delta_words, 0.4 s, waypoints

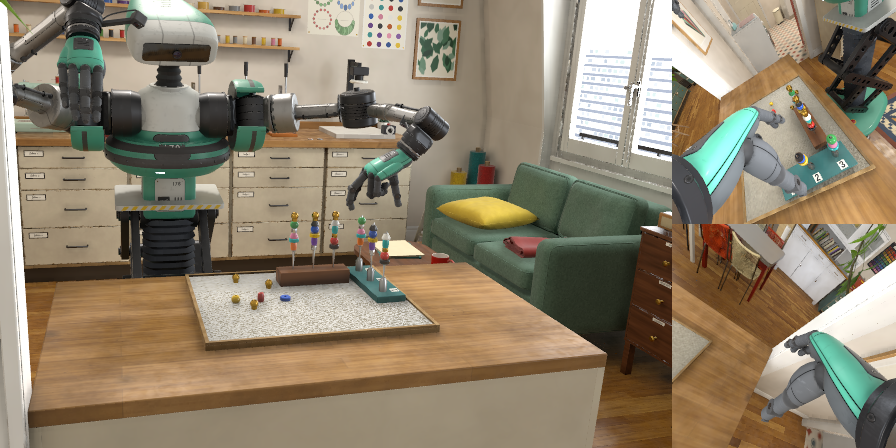R -437 139 1275, 0 100 0, 30 0 -95, 96, tips 15 -12 123, 21 106 124, 4 106 125, -13 107 122, -28 104 102. L 107 346 1559, -4 98 17, 96 -1 29, 96, tips 15 11 123, 24 -105 125, 6 -105 125, -10 -40 66, -21 -39 60. Base. Camera 563, 1 25 97, 100 -5 0

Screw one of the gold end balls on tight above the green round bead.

R right 0 tipaway 0 L left 41 near 1 ccw 17 tipright 2 close 29t499481501i500518500m500520500r500499499l500500500
